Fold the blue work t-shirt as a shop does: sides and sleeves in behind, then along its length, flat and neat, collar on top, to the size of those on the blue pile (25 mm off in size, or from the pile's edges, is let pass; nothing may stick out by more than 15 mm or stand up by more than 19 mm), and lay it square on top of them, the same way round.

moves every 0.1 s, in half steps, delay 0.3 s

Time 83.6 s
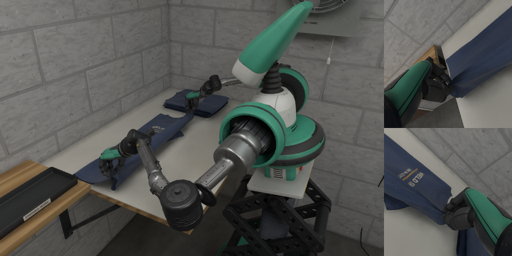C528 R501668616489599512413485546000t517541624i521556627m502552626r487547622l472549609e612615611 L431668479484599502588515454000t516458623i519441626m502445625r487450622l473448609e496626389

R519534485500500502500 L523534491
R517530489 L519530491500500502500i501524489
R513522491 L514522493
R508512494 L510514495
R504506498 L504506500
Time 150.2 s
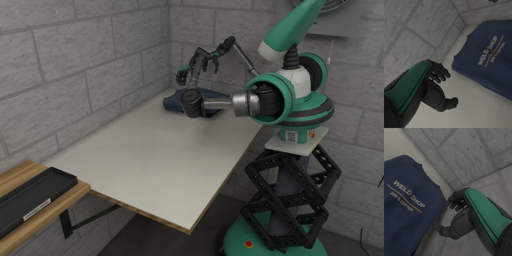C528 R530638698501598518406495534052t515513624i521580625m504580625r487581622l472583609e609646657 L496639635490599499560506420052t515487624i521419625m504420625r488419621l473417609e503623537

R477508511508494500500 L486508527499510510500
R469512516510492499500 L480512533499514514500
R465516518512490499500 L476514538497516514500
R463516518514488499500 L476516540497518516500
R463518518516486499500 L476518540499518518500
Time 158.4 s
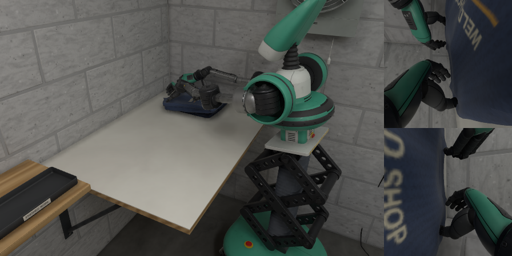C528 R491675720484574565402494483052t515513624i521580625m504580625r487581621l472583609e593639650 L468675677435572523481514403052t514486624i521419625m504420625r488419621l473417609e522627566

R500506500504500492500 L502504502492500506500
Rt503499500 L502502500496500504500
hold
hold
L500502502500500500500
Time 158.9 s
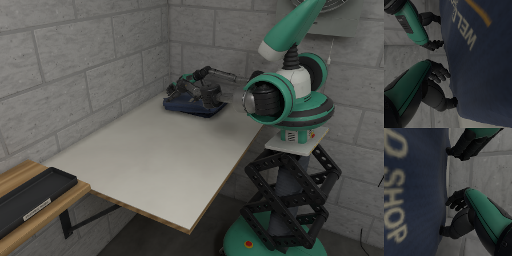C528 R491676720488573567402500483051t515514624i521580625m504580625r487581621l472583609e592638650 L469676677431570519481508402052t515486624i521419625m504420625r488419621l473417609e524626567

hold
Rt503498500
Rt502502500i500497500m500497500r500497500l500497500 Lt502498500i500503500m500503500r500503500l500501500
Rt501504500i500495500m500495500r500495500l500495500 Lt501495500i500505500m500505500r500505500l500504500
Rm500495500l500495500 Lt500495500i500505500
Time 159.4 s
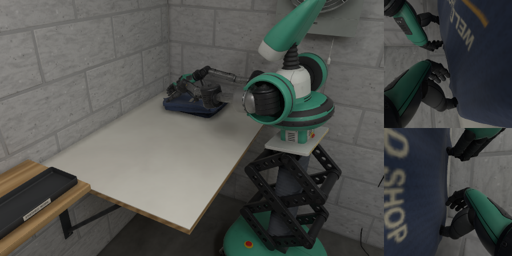C528 R491676720488573567402500482051t515514624i521580625m504580625r487581622l472583609e592637650 L469676677430569519481507402052t515487624i521419625m504420625r488419621l473417609e524626567

Rt501504500i500495500m500495500r500495500l500495500 Li500505500m500505500r500505500l500504500
Rt501504500i500496500m500495500r500495500l500495500 Lt501496500i500505500m500505500r500505500l500504500
Rt501504500i500496500m500495500r500495500l500495500 Lt501496500i500505500m500505500r500505500
Rt501504500i500496500m500495500r500495500l500495500 Lt501496500i500505500m500505500r500505500l500504500
Rt502504500i500496500m500495500r500495500l500495500 Lt502495500i500505500m500505500r500504500l500504500
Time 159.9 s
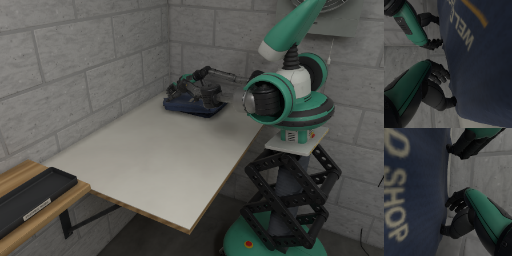C528 R492676720488573567402500483042t514517624i521575625m504574625r487575622l472577609e592637650 L469676677430569518481507402043t514484624i521426625m504426625r488425621l473422609e524626567

Rt502505500i500496500m500495500r500495500l500495500 Lt502495500i500505500m500505500r500505500l500504500
Rt502505500i500496500m500495500r500495500l500495500 Lt501495500i500506500m500505500r500504500l500504500
Rt502505500i500496500m500495500r500495500l500495500 Lt501495500i500506500m500505500r500504500l500504500
Rt502505500i500496500m500495500r500495500l500495500 Lt501495500i500506500m500505500r500504500l500505500
Rt502506500i500495500m500495500r500495500l501495500 Lt501495500i500506500m500505500r500504500l500505500
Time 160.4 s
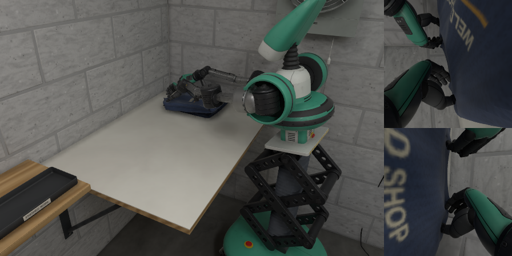C528 R492676720488573567402500483033t513520624i521569625m504566625r487567622l472569609e592638650 L469676677430569519481507402031t514479624i521433626m504434625r488433621l473428609e524626567

Rt501506500i500495500m500494500r500495500l501495500 Lt501495500i500506500m500505500r500504500l500505500
Rt501507500i500495500m500494500r500495500l500495500 Lt501494500i500506500m500505500r500504500l500506500
Rt501507500i500495500m500494500r500495500l500495500 Lt501494500i500507500m500505500r500504500l500506500
Rt502507500i500494500m500494500r500495500l500495500 Lt501494500i500507500m500505500r500505500l500506500
R500500500t502507500i500494500m500494500r500495500l500495500 Lt501494500i500508499m500505500r500505500l500506500
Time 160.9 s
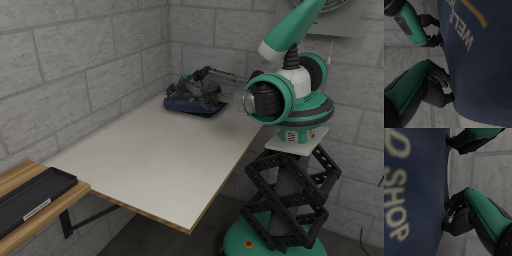C528 R492676720488573567402500482020t513526625i521564626m504558626r487559622l473561609e592638650 L469676677430569519481507402017t514473624i521442626m504441625r488439621l473435609e524626567

Rt502507500i500493500m500494500r500495500l500495500 Lt500494500i500507498m500505500r500505500l500506500
Rt501507499i500493499m500495499r500495500l500495500 Lt500494500m500505500r500505500l500506500
Rt501507499i500492499r500495500l500495500 Lt500494500m500505500r500505500l500506500
Rt501507499i500492498r500496500 Lt501492499r500505500l500506500
Ri500493499 Lt501495499m500501500r500505500
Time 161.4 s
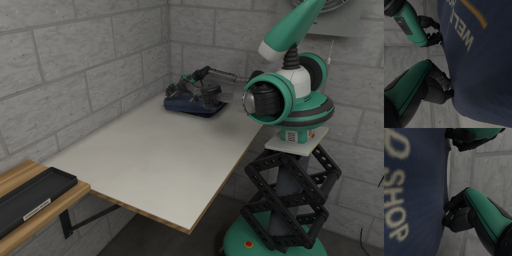C528 R491676720488573567402500482004t514534625i521557626m504549626r487552622l472553609e592638650 L469676677430569519481507402001t515466625i521452625m504449626r488446622l472445610e524626567

Rt501504499i500496499 Lt502479493i499510496m501505498
Rt502519493i499489496m501493497 Lt505465484i498518491m501508495
Rt505534484i498481491m502489494 Lt507456475i497524487m501511493
Rt507543476i498476488m502485492 Lt507457475
hold
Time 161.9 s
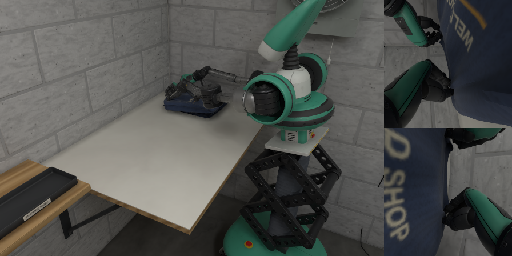C528 R491676720488573567402500482000t514536625i521552626m503549626r487547622l472549609e592638650 L469676677430569519481507402000t514463625i521451625m504454625r488453622l472451610e524626567

hold
hold
Rm501490494
hold
L500502500
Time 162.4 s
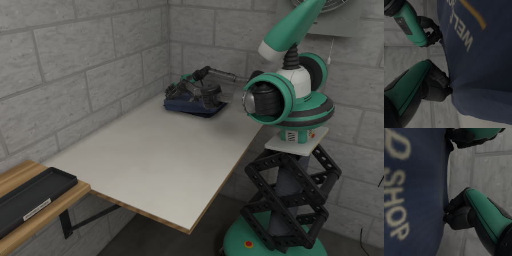C528 R491676720488573567402500483000t514542623i521553626m504543624r487547622l472549609e592638650 L469676677430569519481507402000t514460624i521451625m505456624r488453622l472452610e524626567

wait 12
L500502500
hold
hold
R502496500 L500496500
R504490498498500500500 L502490498500498498500
R506482498496500498500t506536478 L506482496500498496500
R508476496 L506476496498496496500
R508474496498502500500 L508472496498496496500
R508476496496502500500 L510472497500498496500
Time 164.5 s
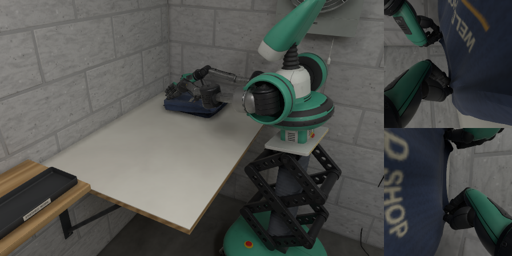C528 R492675719488574567402500482000t514543623i521553626m504543624r487547622l472549609e593638650 L469675677431570518482507402000t514460624i521451625m505456624r488453622l472452610e523626567

R508474496 L508474496500498496500
R508476496496502498500 L508476496500496494500
R508480498 L506480498
R504484498 L504484498500498498500
R502492498498500500500
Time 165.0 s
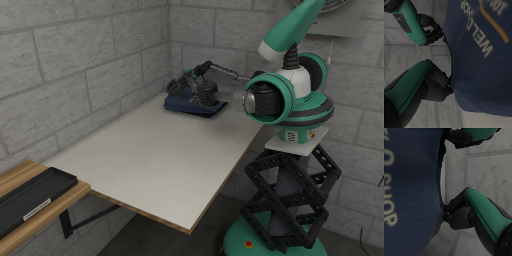C528 R494668718489575565401500483000t514543623i521553626m504543624r487547622l472549609e595638652 L471668676433573515485507401000t514460624i521451625m505455624r488453622l472452610e520624564

hold
Lt507460477
hold
hold
hold
R504496500500502500500 L504494498500500498500
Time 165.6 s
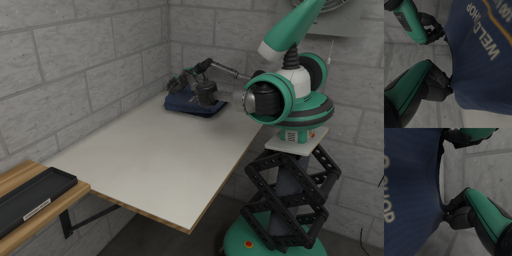C528 R495666718490577563401500484000t514543623i521553626m504543624r487547622l472549609e595638652 L472666676434574514486507401000t514460624i521450625m505455624r488453622l472452610e519622564

R506492498498504500500 L506490498500498496500
R510484495494506500500 L510484495500496492500
R516478493492510498500 L516480493497496490500
R519476491490512499500 L517474491497494488500
R519474489488512499500 L519472489497492488500
R521474489486514499500 L521474489499492486500
R523474489486514501500 L523476489499494486500
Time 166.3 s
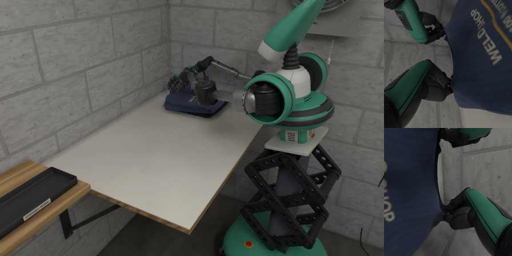C528 R497663717493579561401500489000t514543623i521553626m504543624r487547622l472549609e596638653 L474663675437577512489507401000t514460624i521451625m505455624r488453622l472452610e518621563

R523478489488514499500 L525478488497494486500
R525480488488514499500 L525478486497492486500
R525480486486514501500 L525480486497492484500
R525482486486514501500 L525482486499494484500
R527484486486514501500 L527484486499494486500e491490491
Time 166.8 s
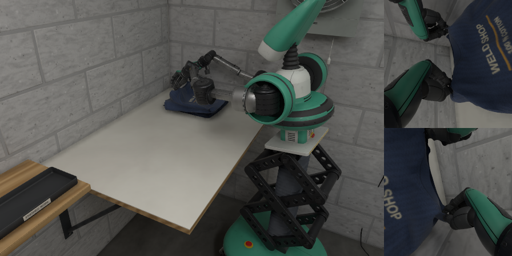C528 R503657714500586552400500501000t514543623i521553626m504543624r487547622l472549609e598639654 L481656671447584507496506400000t513460624i521451625m505455624r488453622l472452610e515618561

R529484486486514503500 L527486484499492486500e491490491
R529486486486514503500 L527484486499492484500e493494490
R529486486486514503500 L529486486501494484500e491498491
R531488486486514501500 L529488484499494484500
R531488486486514501500 L529490482499494484500
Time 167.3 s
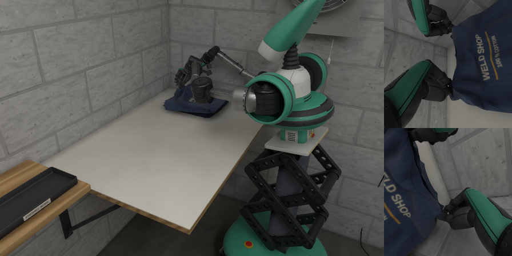C528 R510652710505592540401499514000t514543623i521553626m504543624r487547622l472549609e601640655 L488652667458591503504505400000t513459624i521451625m505455624r488453622l472452610e513616558

R529490486488512501500 L529490484499494486500
R525494488490510501500 L525492486499494488500
R517496491492508500500 L517496491500496492500
R512496493494506500500 L512498493500498494500
R506498496496502500500
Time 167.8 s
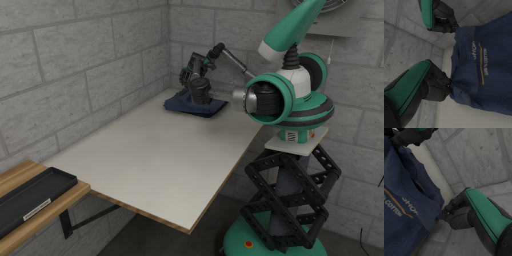C528 R518649706507596528404499527000t514543623i521553626m504543624r487547622l472549609e604643656 L496649663471596501510504401000t513459624i521451625m505455624r488453622l472452610e511616555

hold
hold
hold
hold
hold
